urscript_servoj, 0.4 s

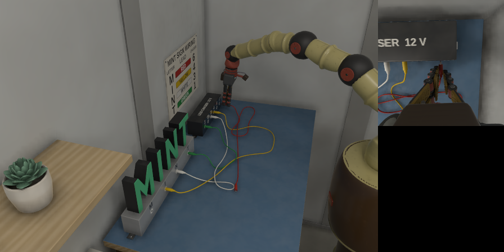R joints 44 58 11 45 3 60 -34, 646 -574 55, 10 -3 -99, -20 -98 1, 10. Torso joints 259. Base. Camera 571 1056 909, 15 -84 -52, -99 -15 -4
servoj([0.7670, 1.0209, 0.1868, 0.7850, 0.0551, 1.0496, -0.5907])
rq_move(235)
set_torso([0.259])
set_base([0.000, 0.000, 0.0000])

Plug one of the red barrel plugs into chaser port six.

servoj([0.7622, 1.0666, 0.1581, 0.7350, 0.0561, 1.0920, -0.5844])
rq_move(255)
set_base([0.000, 0.000, 0.0001])
